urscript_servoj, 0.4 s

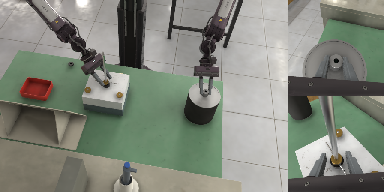R joints 67 45 -104 102 -13 -7 -113, 499 -1 917, 35 68 -64, 89 -46 0, 44. L joints 73 94 -117 109 5 -23 -86, 480 478 932, 75 14 -64, 18 -98 1, 29. Torso joints 816. Base. Camera 1376 309 2025, -59 -8 -80, -18 98 4
servoj([1.1665, 0.7853, -1.8070, 1.7808, -0.2336, -0.1298, -1.9662]) # right
rq_move(154) # right
servoj([1.2695, 1.6433, -2.0493, 1.9086, 0.0844, -0.4068, -1.5055]) # left
rq_move(188) # left
set_torso([0.816])
set_base([0.000, 0.000, 0.0000])

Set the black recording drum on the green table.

servoj([1.1684, 0.7824, -1.8055, 1.7785, -0.2386, -0.1301, -1.9627]) # right
rq_move(246) # right
servoj([1.2697, 1.6406, -2.0475, 1.9054, 0.0795, -0.4062, -1.5023]) # left
rq_move(139) # left
set_base([0.000, 0.000, 0.0001])
